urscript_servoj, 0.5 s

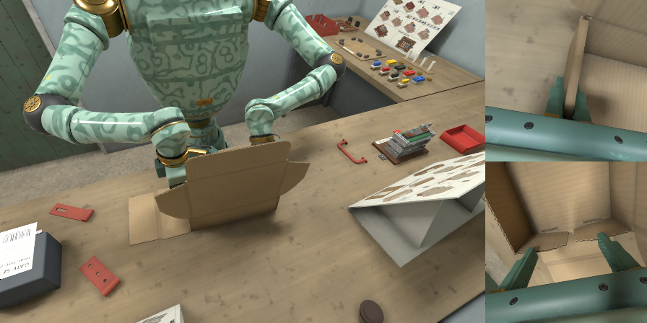R joints 68 35 -66 100 111 -123 17, 476 -172 84, -2 0 -100, 99 -11 -2, 88. L joints 74 27 -96 105 54 -87 109, 519 69 30, 58 -7 -81, -10 -99 1, 9. Torso joints 322. Base. Camera 880 -206 624, -59 31 -74, 40 91 6
servoj([1.1789, 0.6169, -1.1538, 1.7459, 1.9348, -2.1539, 0.2955]) # right
rq_move(51) # right
servoj([1.2861, 0.4675, -1.6749, 1.8274, 0.9440, -1.5133, 1.9110]) # left
rq_move(234) # left
set_torso([0.322])
set_base([0.000, 0.000, 0.0000])

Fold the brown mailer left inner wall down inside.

servoj([1.1677, 0.6110, -1.1541, 1.7300, 1.9209, -2.1485, 0.2826]) # right
rq_move(50) # right
servoj([1.2641, 0.4703, -1.6835, 1.8049, 0.8945, -1.4642, 1.9033]) # left
rq_move(200) # left
set_torso([0.321])
set_base([0.000, 0.000, -0.0002])
